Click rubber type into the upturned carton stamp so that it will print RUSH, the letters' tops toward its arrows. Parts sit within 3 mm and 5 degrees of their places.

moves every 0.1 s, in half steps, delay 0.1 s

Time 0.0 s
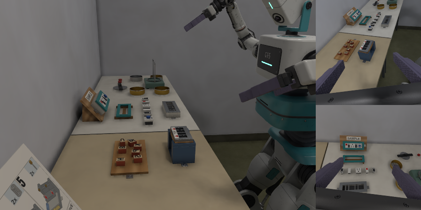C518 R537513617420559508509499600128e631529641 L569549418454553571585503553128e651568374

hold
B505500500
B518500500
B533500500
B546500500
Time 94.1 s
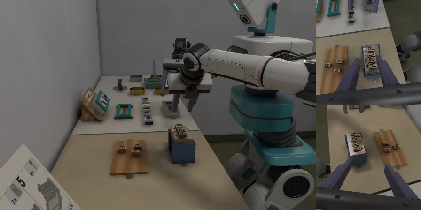C518 R516579516483574435403500526086e553582605 L522576467493577564599500511043e578529370

hold
hold
hold
hold
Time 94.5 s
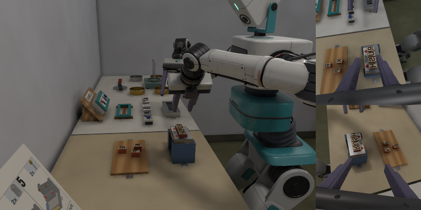C518 R516579516483574435403500526086e553582605 L522576467493577564599500511043e578529370

done
